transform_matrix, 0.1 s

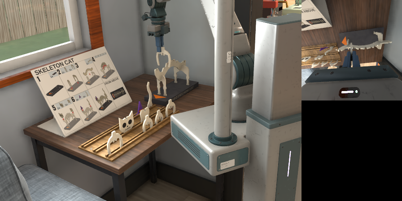R 599 63 1006, -1 0 -100, 47 -88 0, 5. Base. Camera -898 684 1430, 86 -32 -39, -37 -93 -7
matrix: 0.883 0.470 -0.014 0.599 0.470 -0.883 -0.003 0.063 -0.014 -0.004 -1.000 1.006; gripper: 0.005
base: 0.000 0.000 0.000

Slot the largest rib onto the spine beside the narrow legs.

matrix: 0.865 0.502 -0.001 0.605 0.502 -0.865 -0.001 0.059 -0.001 0.001 -1.000 0.974; gripper: 0.000
